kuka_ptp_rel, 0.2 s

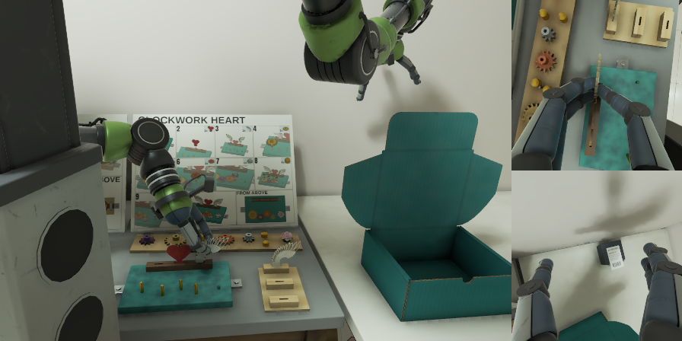R joints 22 37 78 32 -105 51, 729 -423 348, 56 -20 -81, 21 -91 37, 126, tips 0 -75 146, 12 74 147, -12 74 147. L joints -46 -16 98 44 -76 50, 262 -90 64, 26 -40 -88, -90 -42 -7, 0, tips 0 7 145, 12 -7 146, -12 -7 146. Torso joints 779. Base. Camera -356 -356 463, 91 24 -33, 27 -96 3

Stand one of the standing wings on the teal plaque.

L: PTP_REL {A1 -0.34, A2 0.19, A3 -0.20, A4 -0.06, A5 0.14, A6 0.36}
